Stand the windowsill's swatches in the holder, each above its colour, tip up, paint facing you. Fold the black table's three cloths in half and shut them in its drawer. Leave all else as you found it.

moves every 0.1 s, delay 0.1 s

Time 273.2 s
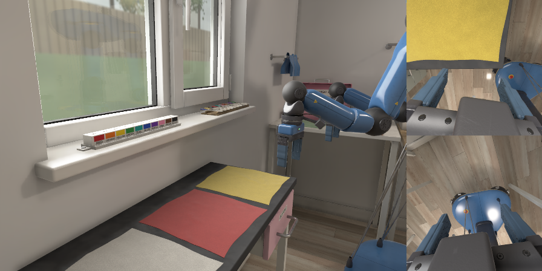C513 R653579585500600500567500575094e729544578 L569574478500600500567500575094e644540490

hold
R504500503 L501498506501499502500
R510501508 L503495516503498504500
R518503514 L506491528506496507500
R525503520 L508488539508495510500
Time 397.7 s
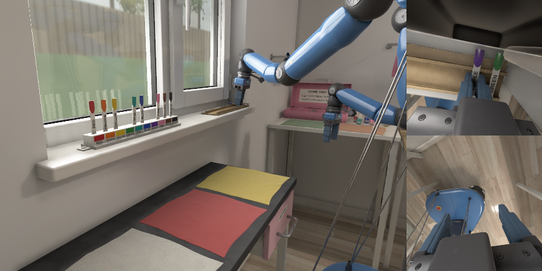C513 R648580580496600497569505573087e693541516 L540540602485598509550500587011e578501525

L502483495503500505500
L503483491503500507500
L503485484505500510500
L504487478506500511500
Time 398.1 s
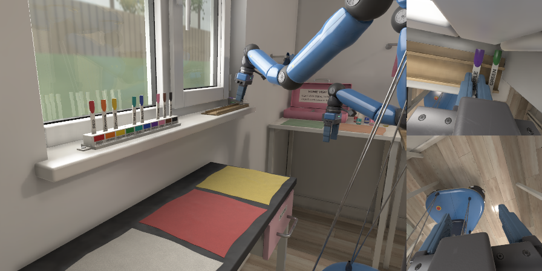C513 R648580580496600497569505573087e693541516 L541533599475596514550500587011e582508520

L504486473507500513500
L502486469508500514500
L495490464507500513500
L486493460506500510500
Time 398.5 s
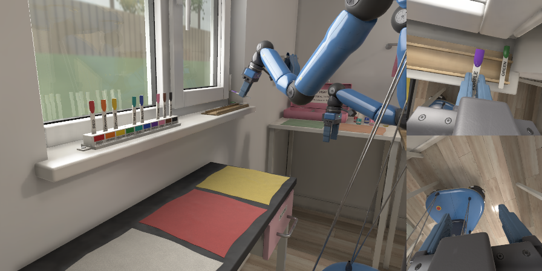C513 R648580580496600497569505573087e693541516 L542527587458587525550500587011e588522508

L479496458504500508500
L476498457504500508500
L475499457504499507500
L475499457504499507500
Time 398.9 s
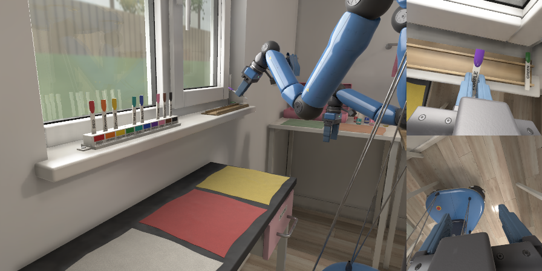C513 R648580580496600497569505573087e693541516 L533525568447579531550500586011e589532492

L476498457503500507500
L476498456503500507500
L475498457504500508500
L476499457504500507500
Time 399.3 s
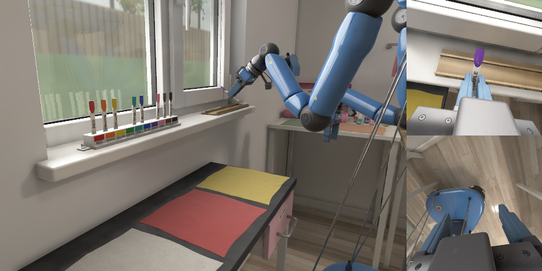C513 R648580580496600497569505573087e693541516 L522524548439571535550500587011e591537477

L476498457504499507500
L476498457504499507500
L476498457504500507500
L476498457504500507500
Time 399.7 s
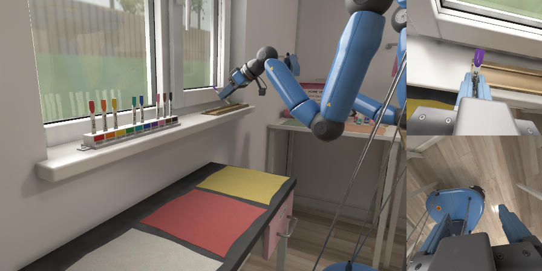C513 R648580580496600497569505573087e693541516 L511524529432562539550500587011e596541464

L476498457504499508500
L477498456504499508500
L477498456504500507500
L476498457504500507500
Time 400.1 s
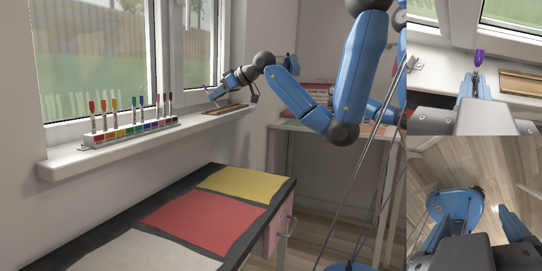C513 R648580580496600497569505573087e693541516 L501523510425551543550500587011e602542456

L475498457504499507500
L475498457504499508500
L474497459505500510500
L472497460507500512500
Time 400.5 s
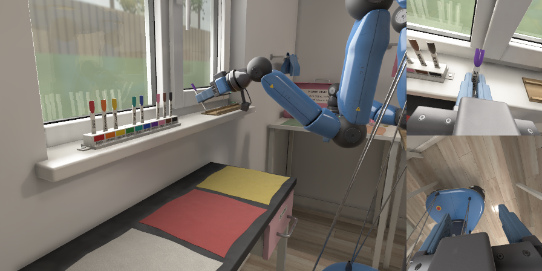C513 R648580580496600497569505573087e693541516 L490522491420539546550500587011e604542455

L471497461508500514500
L471496460508500515500
L471496460508499514500
L471496461508499514500
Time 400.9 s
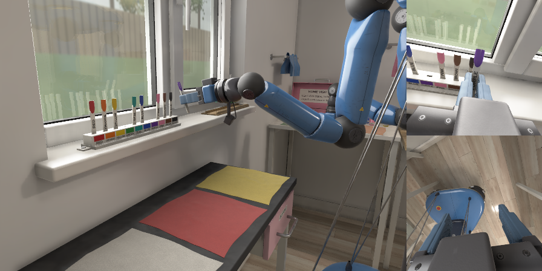C513 R648580580496600497569505573087e693541516 L477520472415515550550500586011e599541453

L474497464507500513500
L477498470506500511500
L479499481505499509500
L481501493504499507500
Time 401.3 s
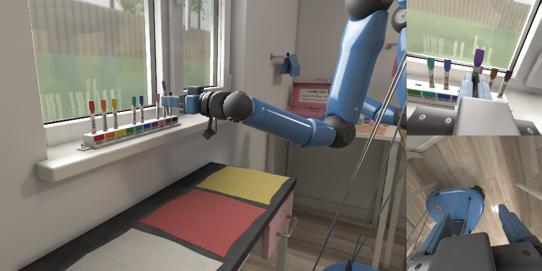C513 R648579579496600497569505573087e693541516 L465519458413494550550500587011e591540450

L482503503504500506500
L483504509503500505500
L486504509502500503500
L490504507501500502500
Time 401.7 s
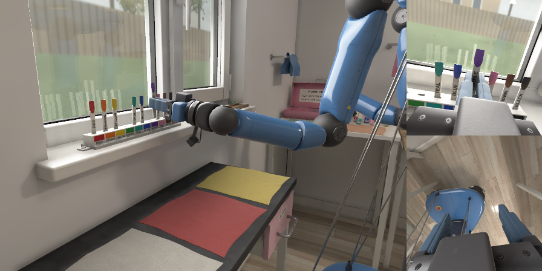C513 R648580580496600497569505573087e693541516 L458521459414484549550500587011e585539449

L495501503
L499500501
hold
hold
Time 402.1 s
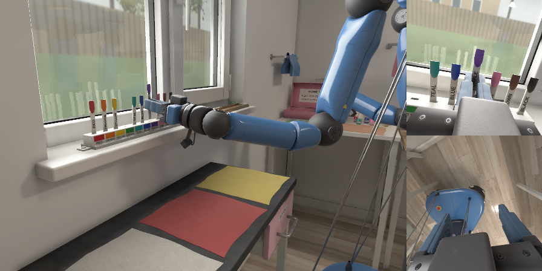C513 R648580580496600497569505573087e693541516 L456522460414483549550500587011e583539449

L500500500
hold
L501500500
L501501499
L501502499
L501502500
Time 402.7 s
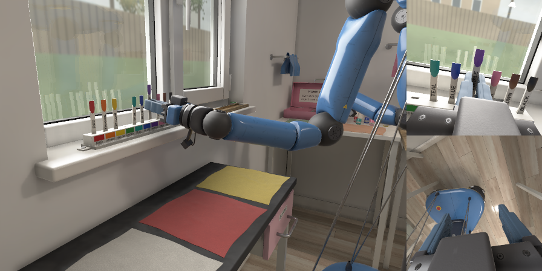C513 R648580580496600497569505573087e693541516 L456522460414483549550500587011e584539449

L500503500
L500503500
L500503500
L500503500
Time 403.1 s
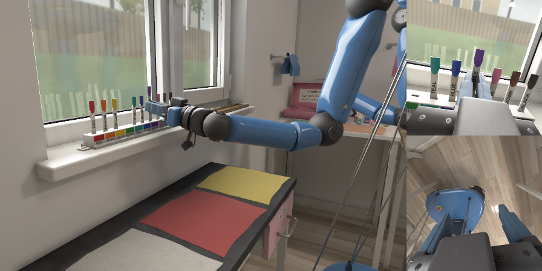C513 R648580580496600497569505573087e693541516 L456524460414483549550500587011e584539449

L500503500
L500504500
L500505500
L500505500
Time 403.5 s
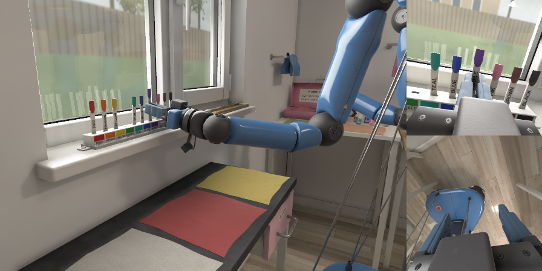C513 R648580580496600497569505573087e693541516 L456525460414483549550500587011e584539449

L500505500
L500505500
L500504500
L501504500
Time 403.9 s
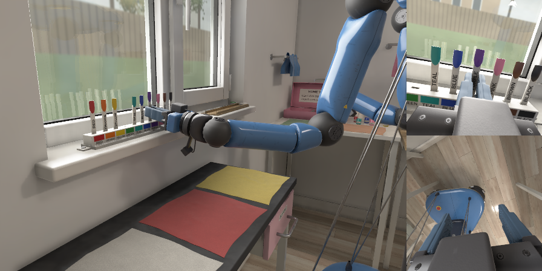C513 R648580580496600497569505573087e693541516 L456528460414483549550500587011e584539449

L501505500
L500505500
hold
hold
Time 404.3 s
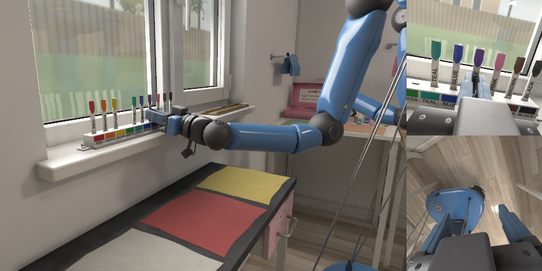C513 R648580580496600497569505573087e693541516 L456529460414483549550500587011e584539449

L500501500500500500512
hold
hold
hold
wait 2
